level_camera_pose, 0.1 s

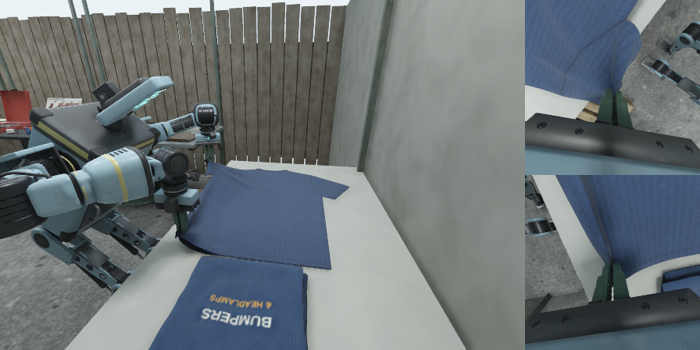R -240 417 578, 0 100 -1, 99 -1 -16, 5. L -255 371 1069, -1 100 0, -97 -1 -24, 4. Base. Camera 481, 0 39 92, 100 0 0
R440604394500600499599499484005 L436593517499600500403499476004 B500500500

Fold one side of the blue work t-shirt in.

R436604395500600499599500484007 L433591518499600500403499477000
